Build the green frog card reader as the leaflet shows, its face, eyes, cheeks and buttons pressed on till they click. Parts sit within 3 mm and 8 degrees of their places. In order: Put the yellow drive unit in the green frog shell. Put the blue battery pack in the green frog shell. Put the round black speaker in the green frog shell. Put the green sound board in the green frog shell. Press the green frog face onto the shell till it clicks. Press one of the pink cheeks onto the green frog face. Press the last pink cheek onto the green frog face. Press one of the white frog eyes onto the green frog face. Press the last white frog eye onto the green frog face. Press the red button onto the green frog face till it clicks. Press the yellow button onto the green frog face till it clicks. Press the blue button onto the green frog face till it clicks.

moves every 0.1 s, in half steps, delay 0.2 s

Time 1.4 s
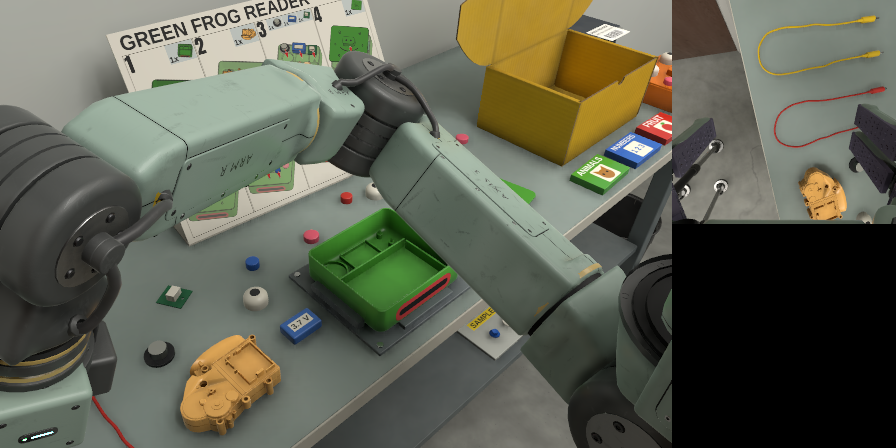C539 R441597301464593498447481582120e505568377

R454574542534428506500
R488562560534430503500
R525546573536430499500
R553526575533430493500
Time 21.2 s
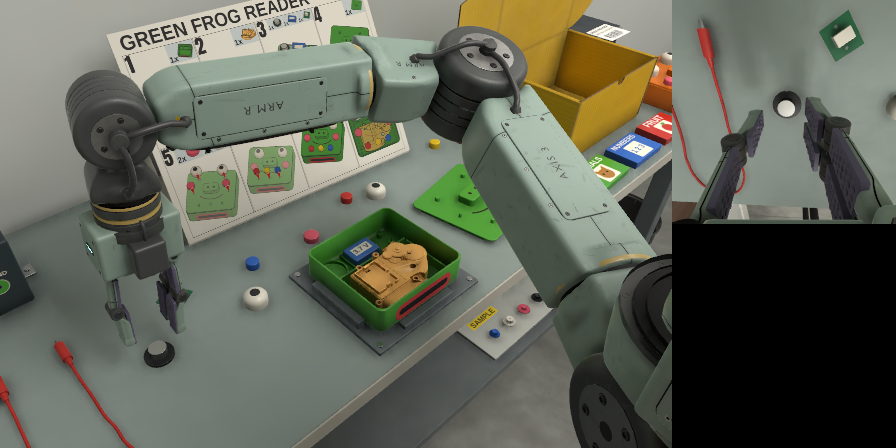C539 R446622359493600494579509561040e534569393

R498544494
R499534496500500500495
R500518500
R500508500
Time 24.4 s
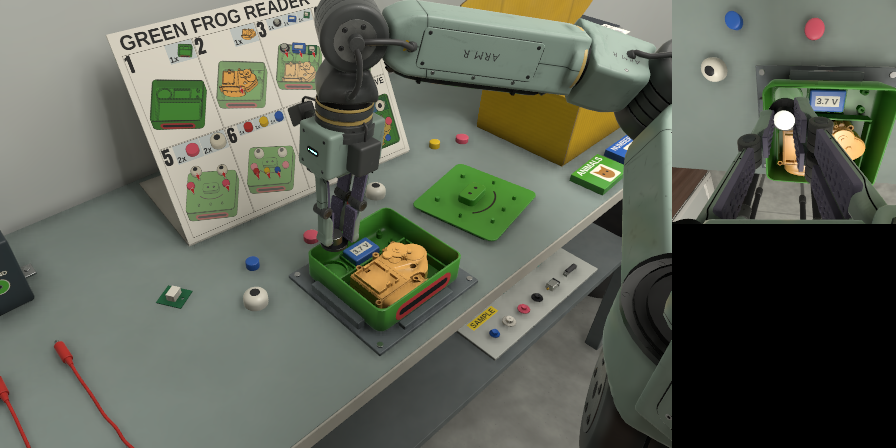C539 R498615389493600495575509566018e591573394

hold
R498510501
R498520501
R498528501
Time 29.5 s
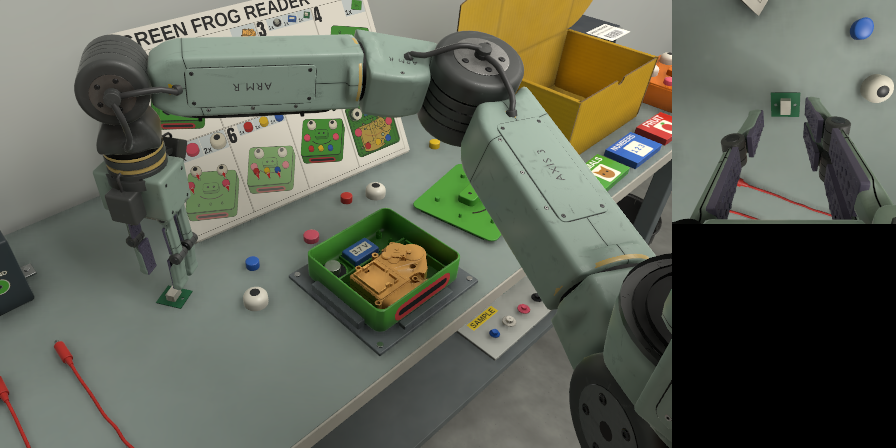C539 R445623382500600500596500471040e534571394

R502520499
R500510500
hold
R500500500
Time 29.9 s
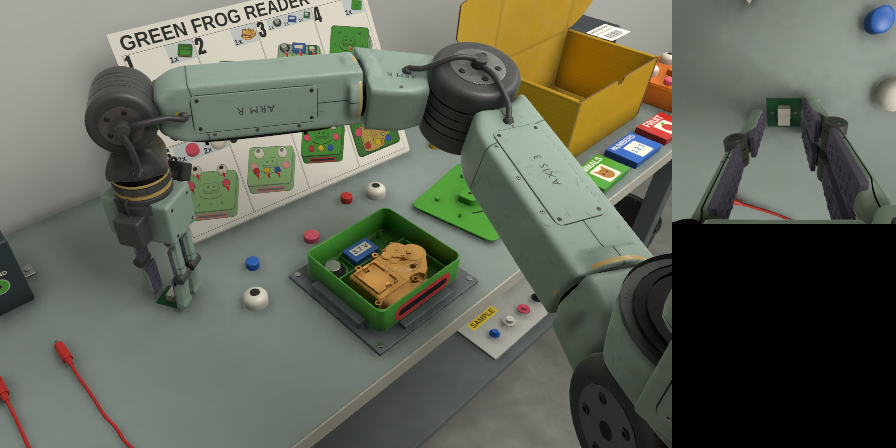C539 R445630381500600500596500471033e535574395

R500500500500500500476
hold
R500500500
hold
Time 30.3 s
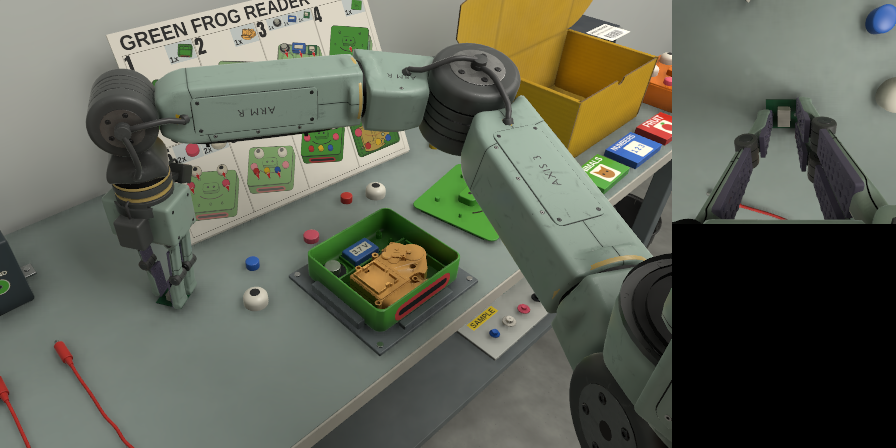C539 R445631381500600500596500471020e535574395

hold
hold
hold
hold
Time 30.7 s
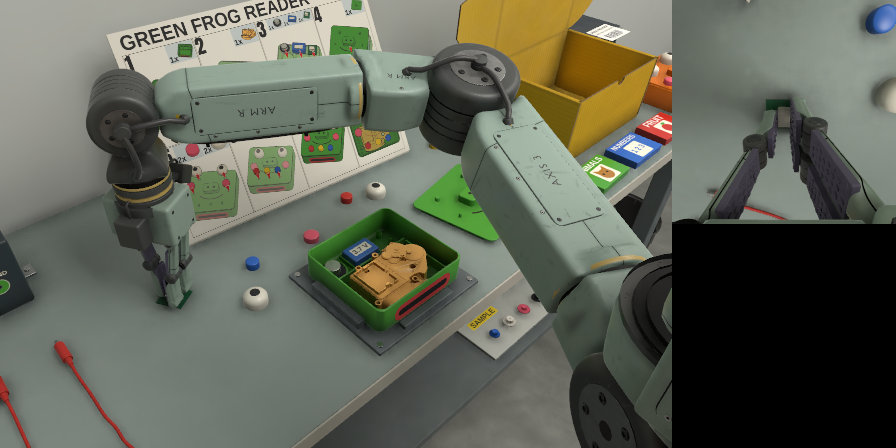C539 R445631381500600500596500471011e535574395

hold
hold
R503480500501500502500
R510456502503502503500
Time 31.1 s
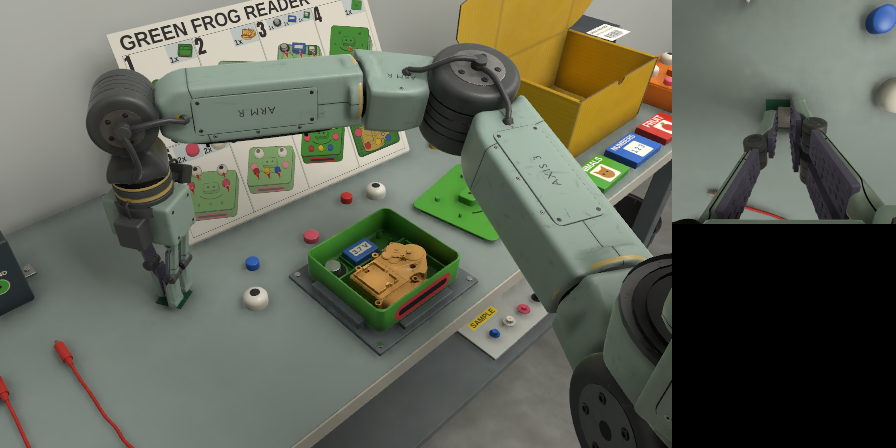C539 R445631381500600500596500471011e535574395

R534438513509508513500
R566432525516514525500
R596442536524522535500e658468510
R613454540525528536500e675480499
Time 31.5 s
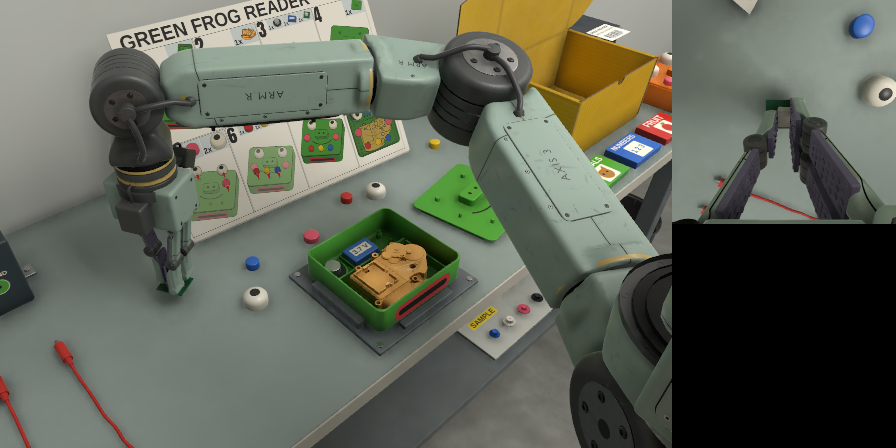C539 R448623382496600503595505469011e539570395

R622468541517530523500
R624476541504530507500
R623482543492530494500
R626484543484532485500
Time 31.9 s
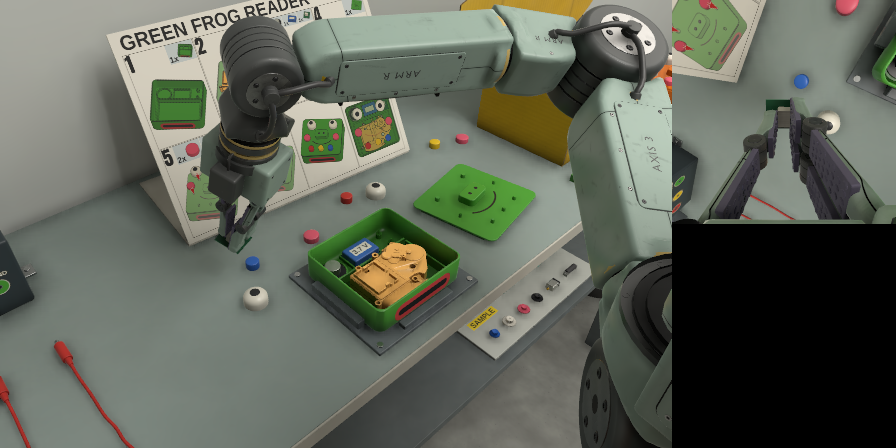C539 R470613390475595521584532456011e573564395

R630486542475532477500
R625492539468530475500e556506479
R614508535469524479500
R593524529476516484500
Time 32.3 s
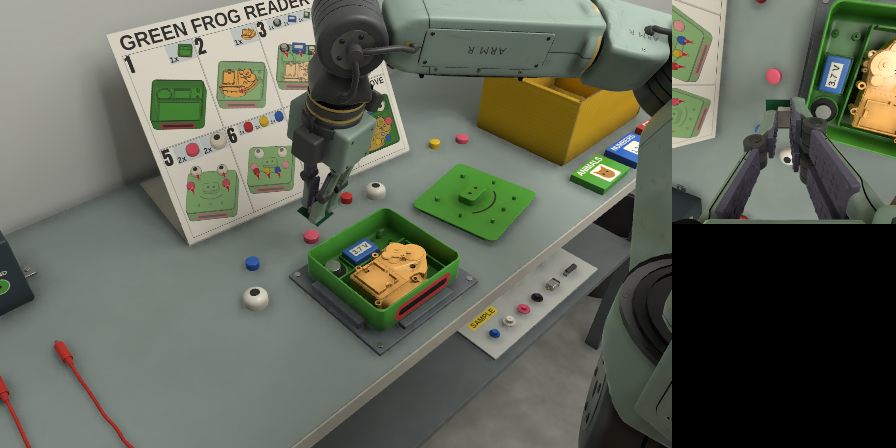C539 R496610399487598516574521436011e593563389

R558536519485510489500
R521538509
R503526503
R500510500
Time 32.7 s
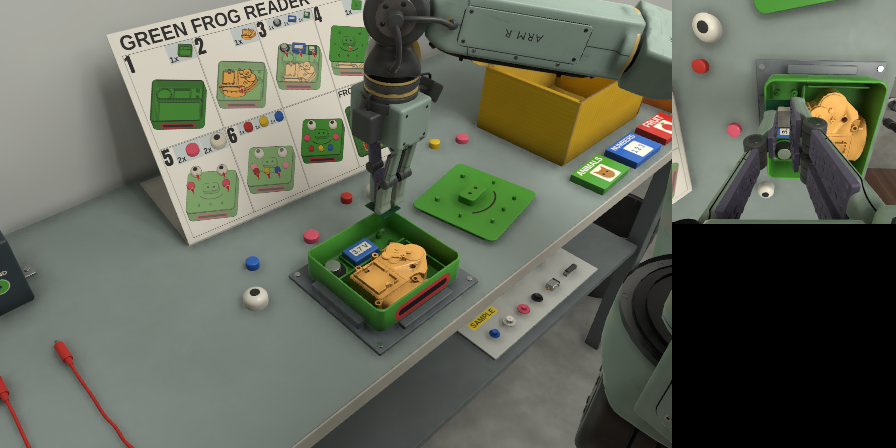C539 R515613405499600500566501425011e602567386

hold
hold
R500508500
R502518499
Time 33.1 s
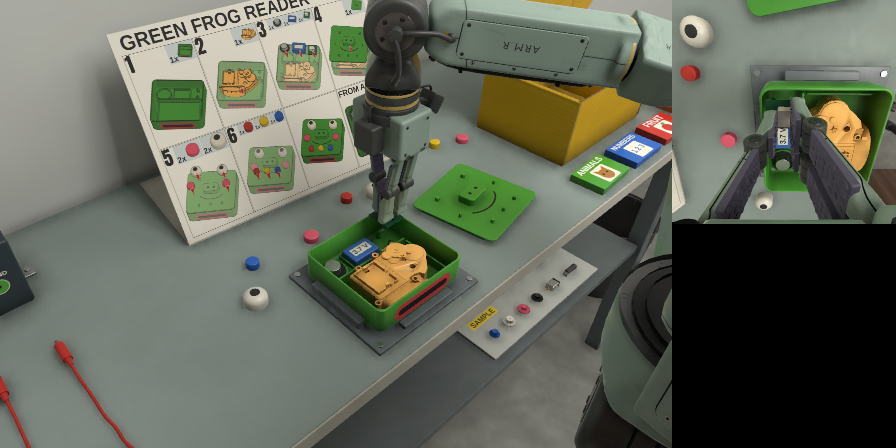C539 R515617405500600500566500425011e603568387

R502524499
R500524500
R500524503
R500522503
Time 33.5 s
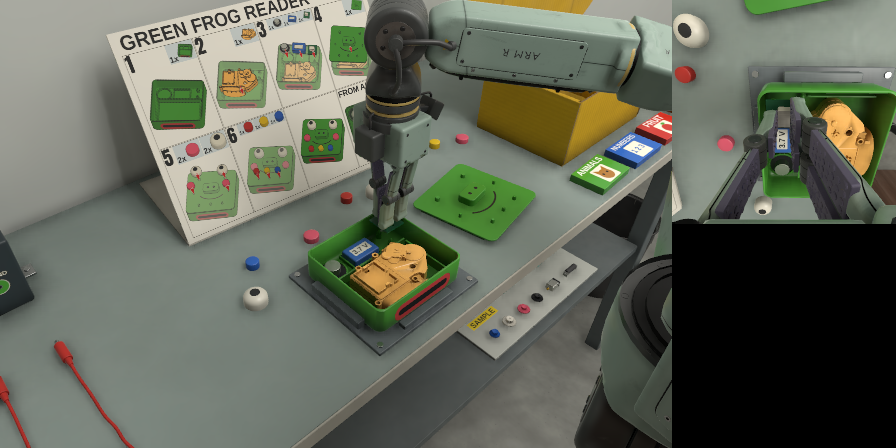C539 R515620405500600500566500425011e603570387

R500518503
R500514503
R500512500
R500512500
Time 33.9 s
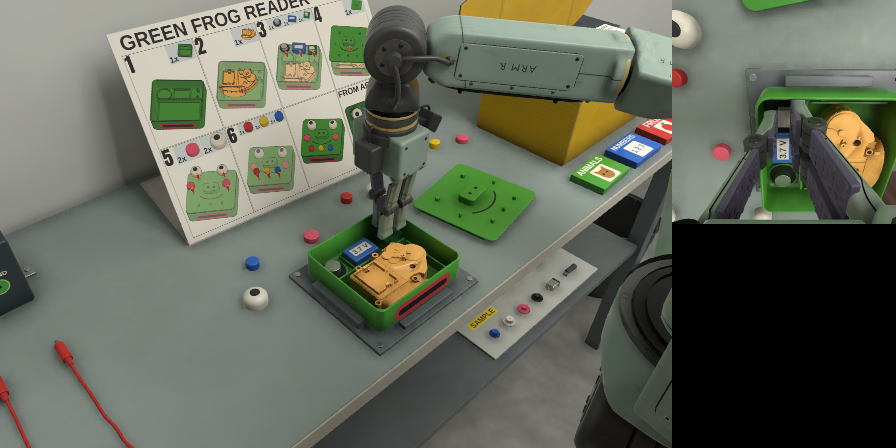C539 R515624405500600500566500425011e603572387

R500508500
hold
hold
R500500500
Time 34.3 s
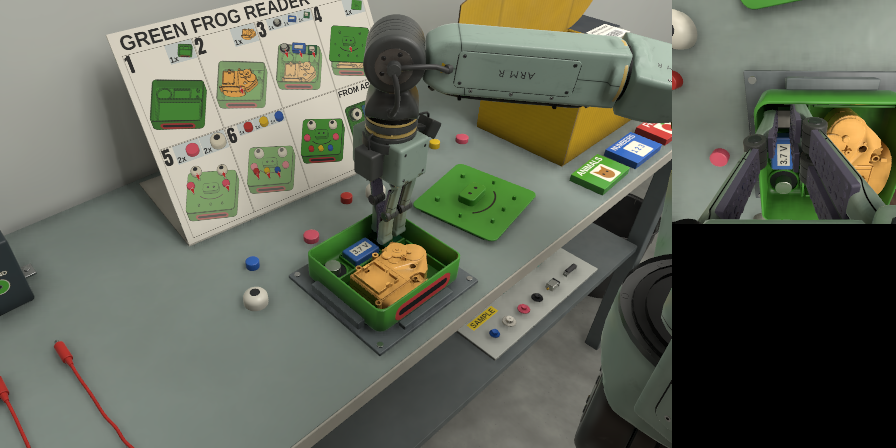C539 R515626405500600500566500425011e604573387

R500500500500500500510
R500498500500500500505
R502498499
hold
R500500500
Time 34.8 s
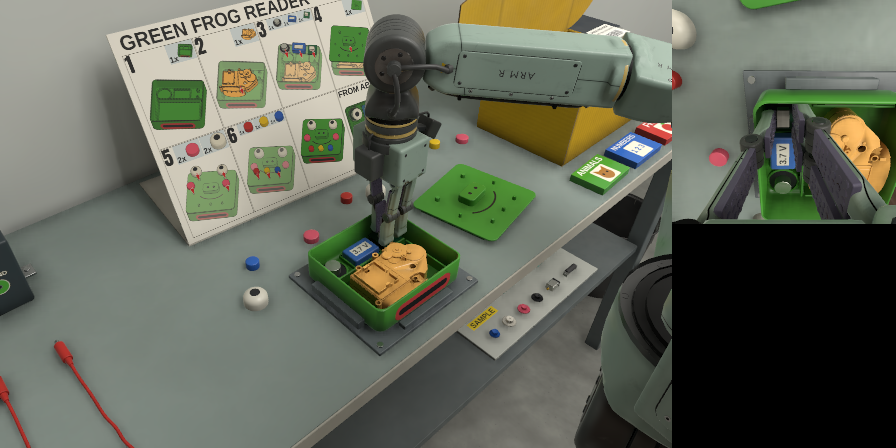C539 R516626405500600500566500425016e604573387

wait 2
R500494500
R500486500
R500478497
R499474496e497494500
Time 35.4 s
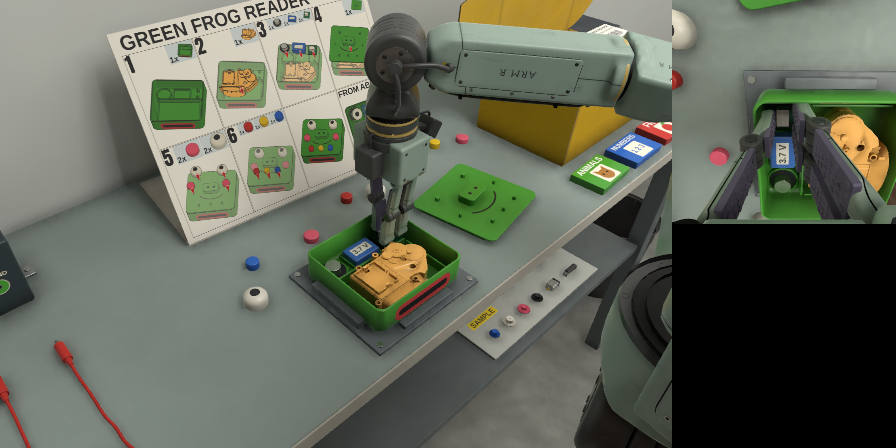C539 R516625405500600500566500425016e604572387

R500470497
R503466500501500502536
R516462513508498504500
R535460528516496507500
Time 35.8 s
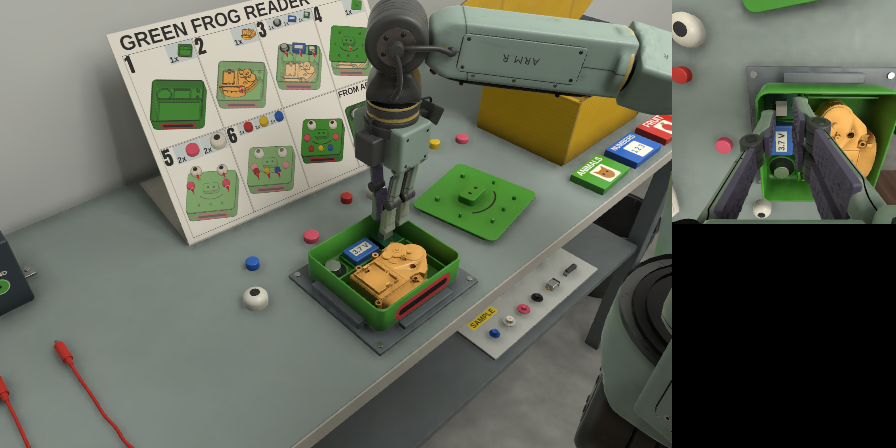C539 R516620405500600500566500425016e603571387

R565474552535492510500
R591492573546488508500
R605500581531484500500
R606504578504484492500e547528466
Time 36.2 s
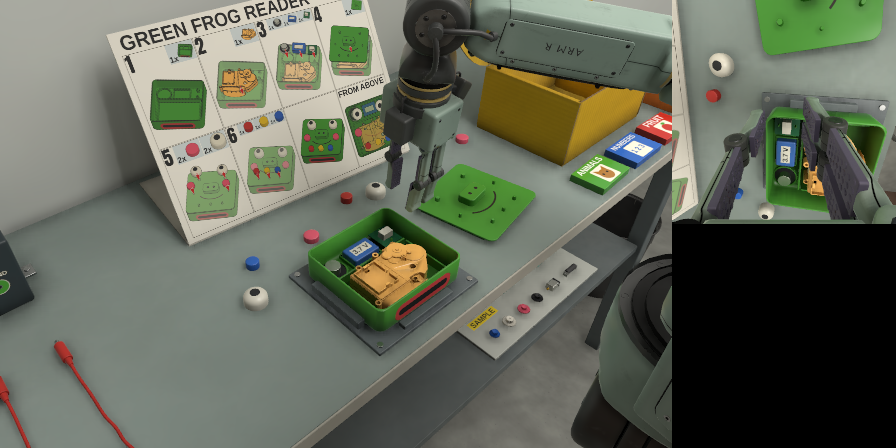C539 R525613412494598518568517429041e612569381

R599514571471486488500e510526499
R585522559453488488500e480500520
R555530540461492491500e476484518
R527534519480496496500e488488508
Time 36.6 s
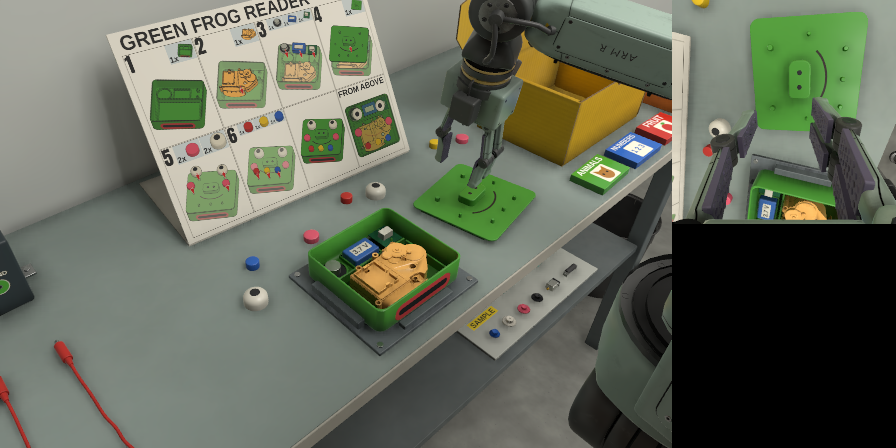C539 R546615428497599514576511436052e624575373

R507524502
R500508500
hold
hold
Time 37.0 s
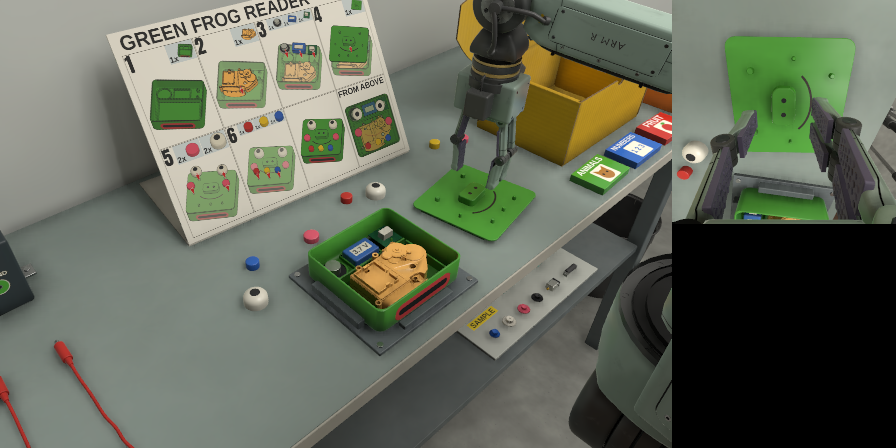C539 R551620432499600500578500438052e621573375

R500522500
R499542498
R500548500499502498500
R500536500500502500488
R500522500
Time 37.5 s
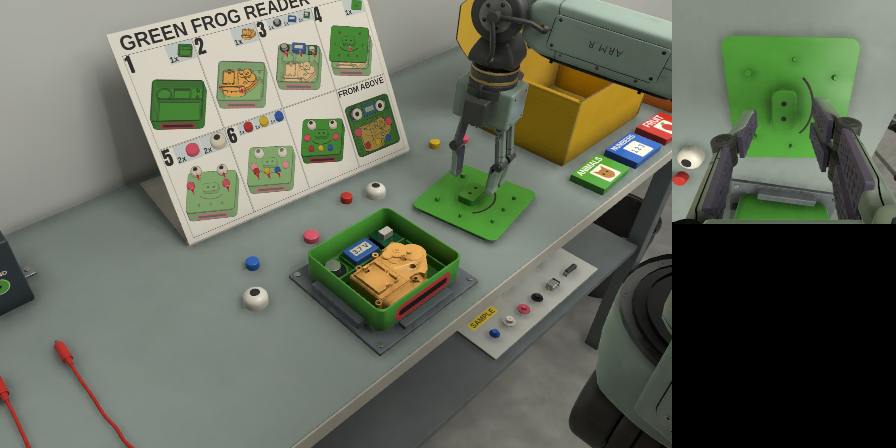C539 R551624432500600500578500438052e621575375

R500512500
hold
hold
R500500500500500500475
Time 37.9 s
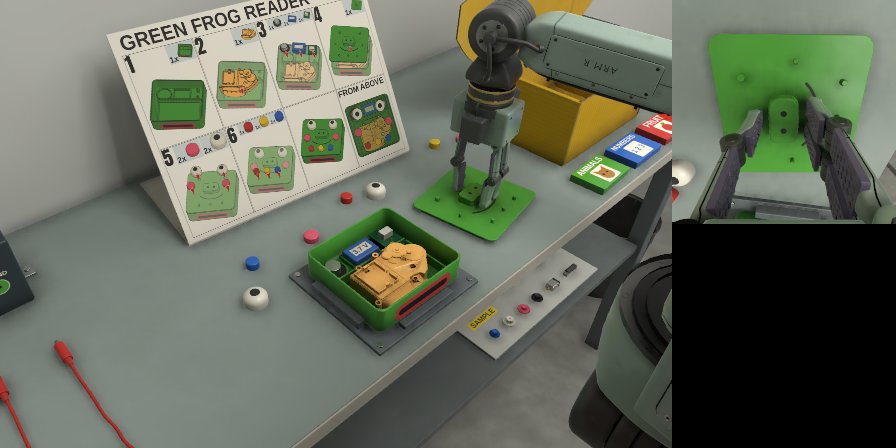C539 R551630432500600500578500437040e622577376

hold
hold
hold
hold
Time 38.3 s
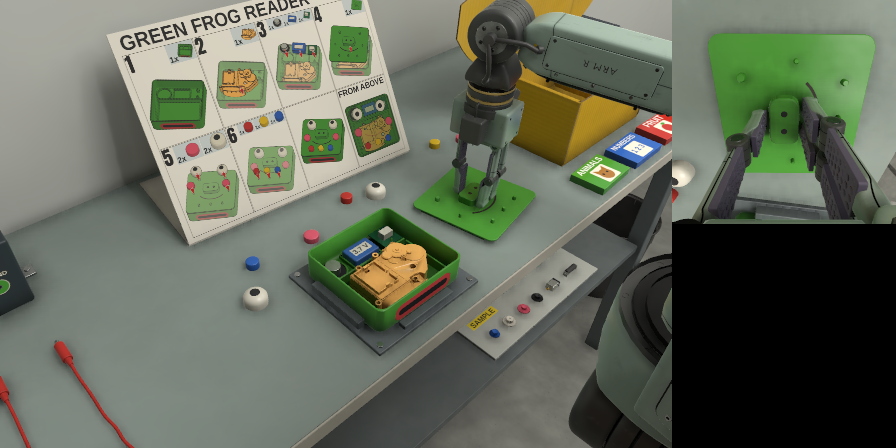C539 R551630432500600500578500437030e622577376

hold
hold
hold
hold
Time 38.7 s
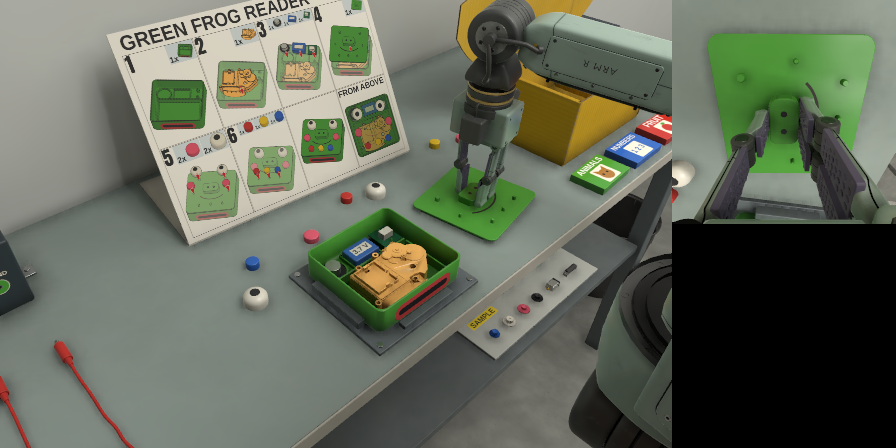C539 R551630432500600500578500437027e622577376

hold
R499482498
R497460497502500499500
R494432492508502501500
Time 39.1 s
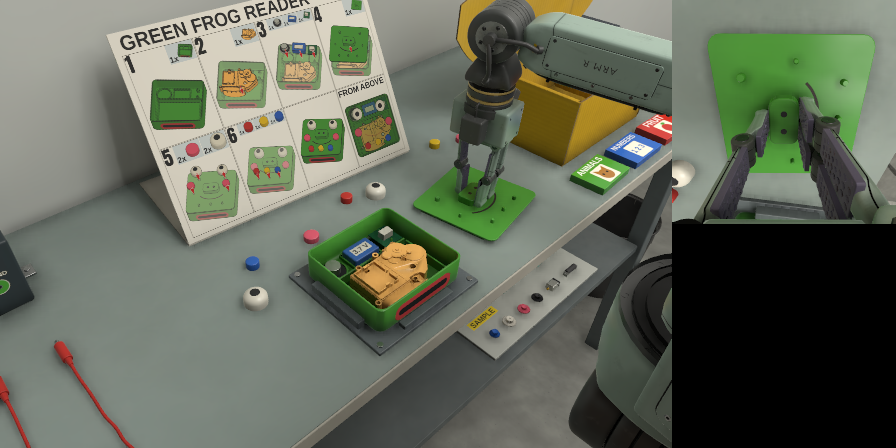C539 R551630432500600500578500437027e622577376

R483416483514504501500
R463414463518506503500
R445424444520508504500
R431446428512510505500e491464492
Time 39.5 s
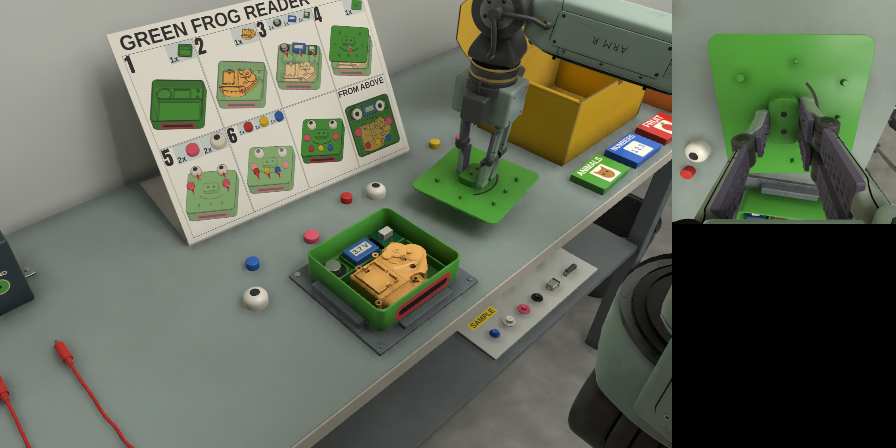C539 R550618430499600505577504436027e622571373

R423466416501510504500
R419486414493510504500
R416496411487510503500
R415504409483510499500e445500547
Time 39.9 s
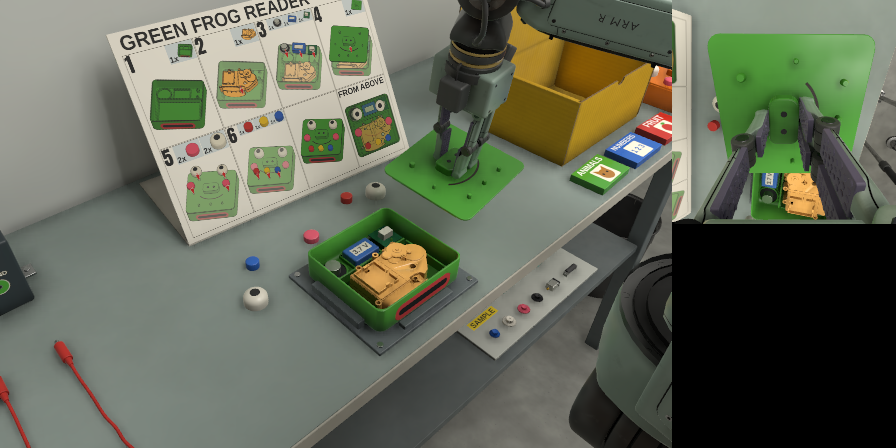C539 R537606416497599515572512432027e620562371

R418514412482510497500e436514557
R428530425483508496500e441510548
R448540442489504496500e455502530
R470542465
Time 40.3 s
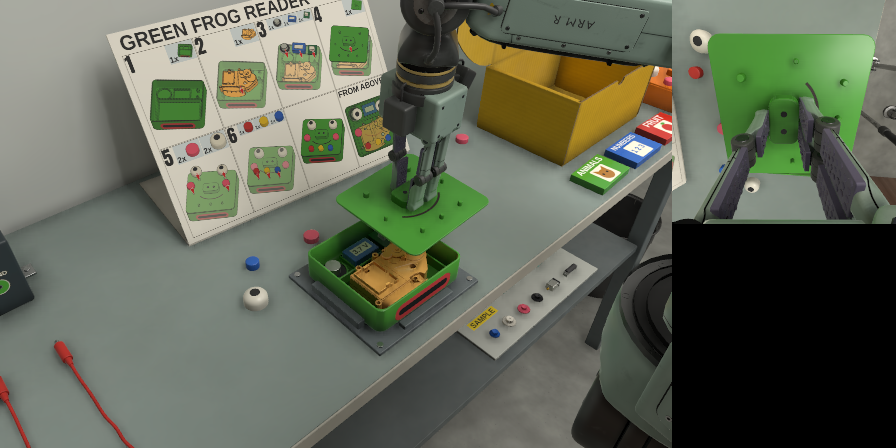C539 R520606398499600505567505426027e609560379

R487536488
R497520500
R500508500
hold
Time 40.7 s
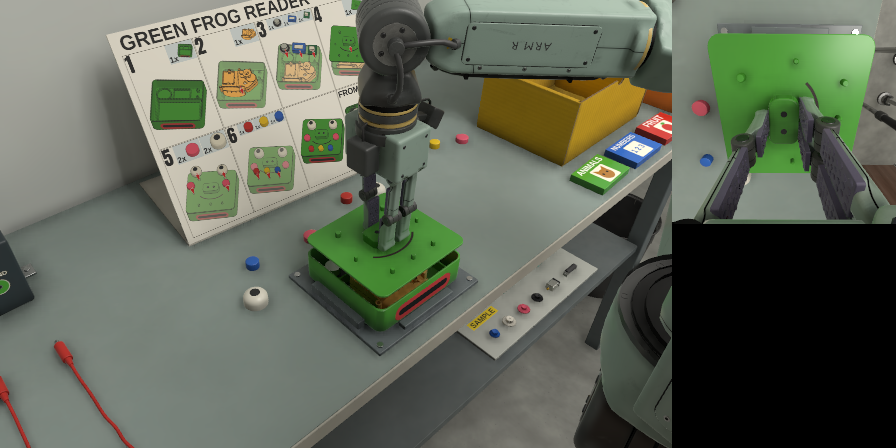C539 R513614390500600501566500425027e602561384

hold
R500506500
R500512500
R500514500
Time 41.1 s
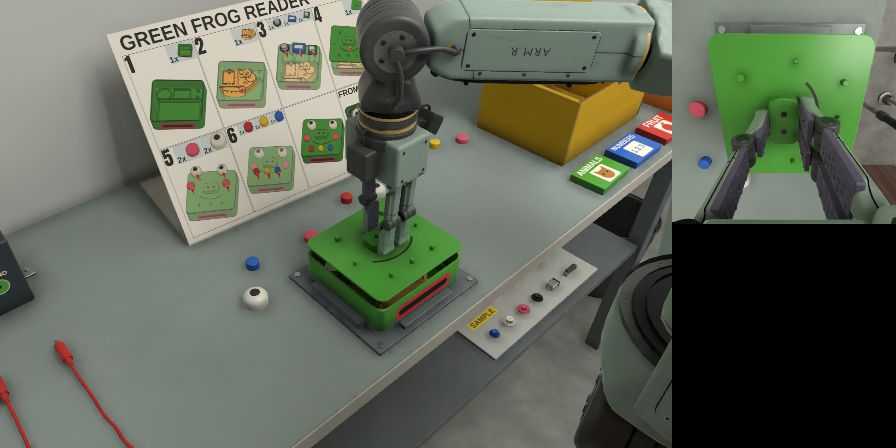C539 R513615390500600500566500425027e602562384

R500512500
R500510500
R500508500
R500506500
